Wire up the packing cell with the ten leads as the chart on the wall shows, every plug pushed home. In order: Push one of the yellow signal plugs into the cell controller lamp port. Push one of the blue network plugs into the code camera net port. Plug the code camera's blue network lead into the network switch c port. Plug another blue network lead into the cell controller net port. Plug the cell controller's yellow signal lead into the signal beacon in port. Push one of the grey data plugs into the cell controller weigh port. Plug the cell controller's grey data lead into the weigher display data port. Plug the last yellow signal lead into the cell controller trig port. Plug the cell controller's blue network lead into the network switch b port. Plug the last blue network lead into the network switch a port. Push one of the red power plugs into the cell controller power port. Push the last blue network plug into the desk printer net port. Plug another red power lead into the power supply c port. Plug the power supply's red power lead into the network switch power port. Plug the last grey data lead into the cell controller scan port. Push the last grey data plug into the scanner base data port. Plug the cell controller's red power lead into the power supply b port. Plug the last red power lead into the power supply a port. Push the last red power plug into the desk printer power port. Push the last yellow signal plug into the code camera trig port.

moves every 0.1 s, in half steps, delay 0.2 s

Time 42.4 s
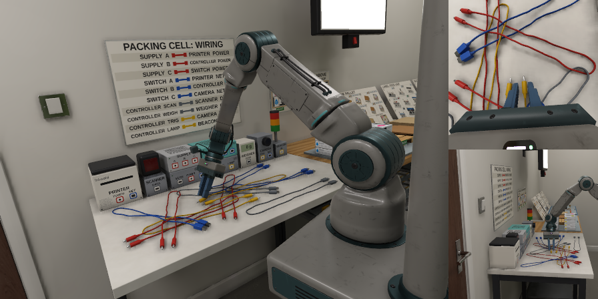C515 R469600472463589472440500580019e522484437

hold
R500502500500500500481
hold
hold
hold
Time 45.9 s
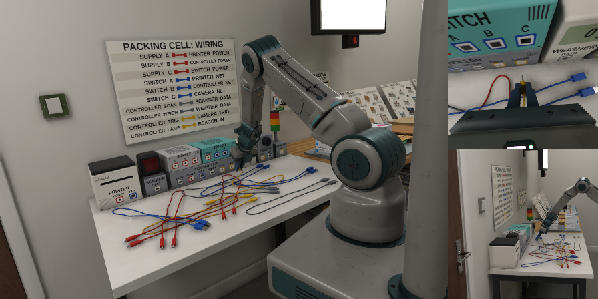C515 R504598535473584546586500551011e527487445

hold
hold
R495500509
R489500519501498498500
R488502521
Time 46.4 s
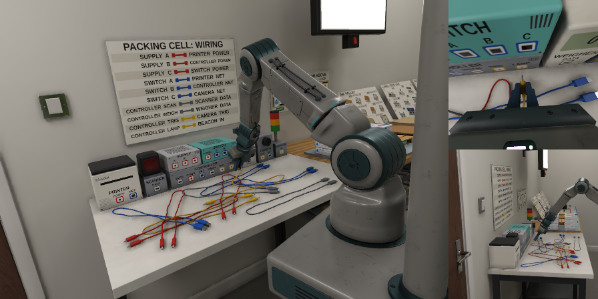C515 R503597537473584546586500551011e526489445

R488500521
R489500517
R490500515
hold
hold
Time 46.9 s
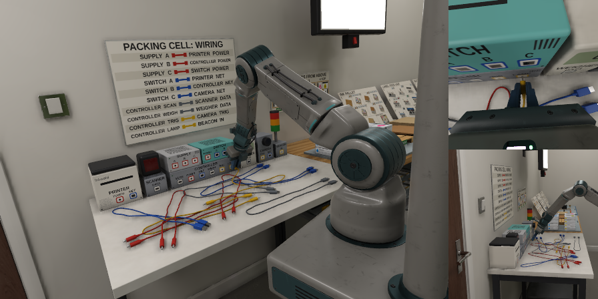C515 R500598542473585546585499552011e523493447

hold
R495498502
hold
R493500508
R491500512503498503500
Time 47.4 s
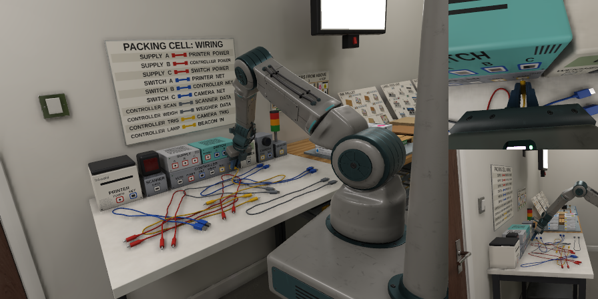C515 R500598543473585546586499552011e522494447

R490502515
R489502517
hold
hold
hold
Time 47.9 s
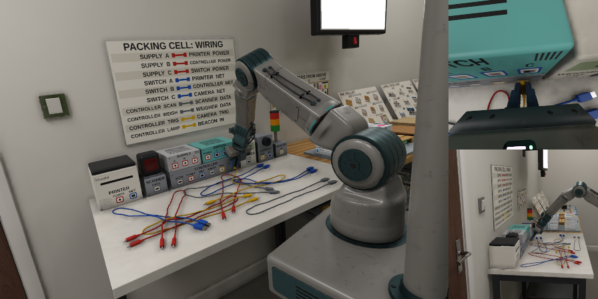C515 R499598544472584546585499553011e522495448

R499500504
R503500499500500500500
R503500497
hold
hold
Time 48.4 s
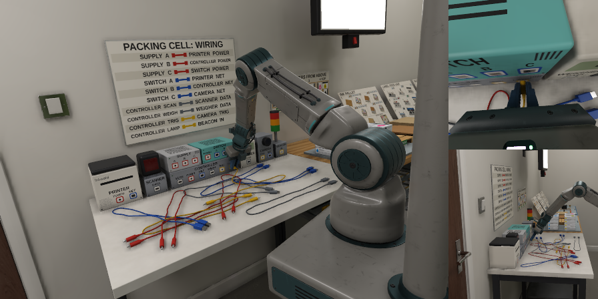C515 R499598544472584546585499553011e523494448

hold
hold
hold
R501500496498500499511
hold
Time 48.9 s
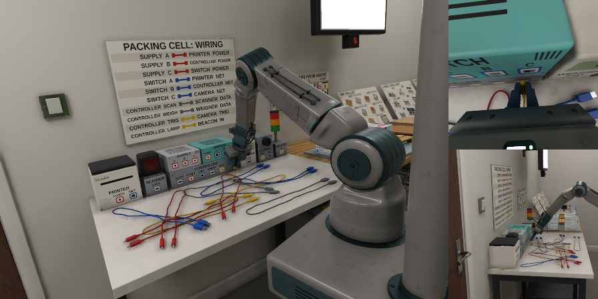C515 R499598544472584546585499553011e523494448

hold
hold
R500500500
R498500499
R501494496
R505482491
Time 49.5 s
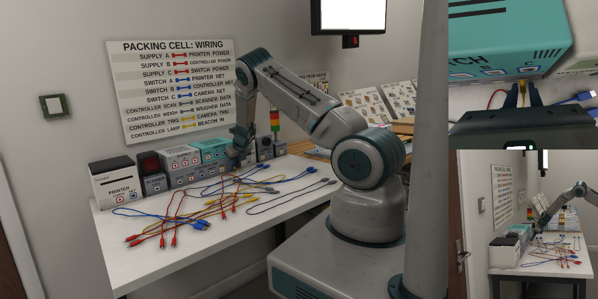C515 R499598544472585546585499552022e522494448

R516468487502504501500e500474477
R532456484502512501500e501466468
R552456492502526501504
R577468510504544501500
R593484524506560502500
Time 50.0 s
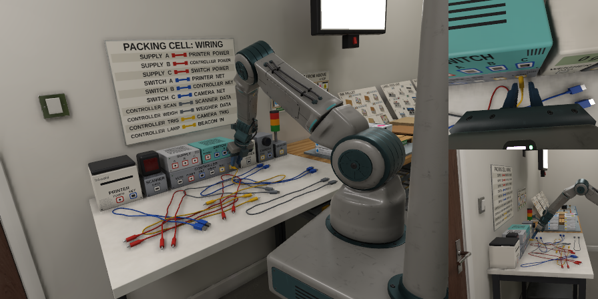C515 R503592541474584548587499549022e523489443

R603496532506566502500
R603502532506566500500
R596514530507562498500e433570503
R576522524507552498500e440576507
R548528516504532500500e464558510
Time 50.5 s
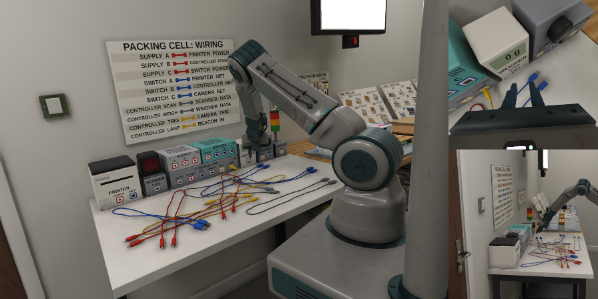C515 R527587547500581558600500499026e516492440

R523526507503514499500
R508516501
hold
hold
R499502497500512500500
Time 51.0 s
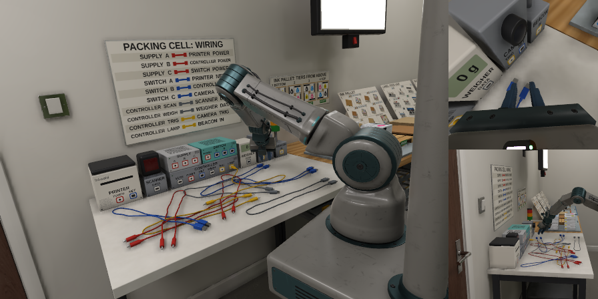C515 R538593551516579559596500473026e508504442

R498504495500524500500
R494506493498538499500
R494506493500550500500
R495508492500556500500
R495510492500552500500
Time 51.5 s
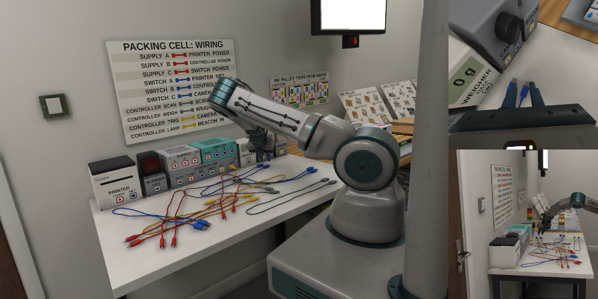C515 R538594550525579555591500458026e500514439

R498520495500538500500
R499530497500520500500
R502534501500508500500e500534506
R502528501e499528504
R500518500e499514502
